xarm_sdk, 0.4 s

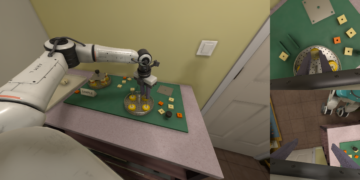R 397 -300 263, 0 0 -100, 0 100 0, 128. L 546 213 37, 16 -4 -99, -26 -97 0, 29. Base. Head 32 39. Camera 140 44 433, 66 41 -63, 52 -85 0
right.set_servo_cartesian([397.3, -299.9, 263.4, -179.9, 0.1, -179.9])
right.set_gripper_position(850)
left.set_servo_cartesian([545.7, 212.6, 37.1, -179.7, -9.5, -14.9])
left.set_gripper_position(193)
base.move(0.0, 0.0, 0.0)
head.move(31.5, 39.1)

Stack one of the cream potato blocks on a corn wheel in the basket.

right.set_servo_cartesian([399.6, -299.6, 262.6, -179.9, -0.1, -179.9])
left.set_servo_cartesian([544.9, 212.3, 33.7, -180.0, -8.7, -15.0])
left.set_gripper_position(167)
base.move(0.0, -0.1, 0.0)
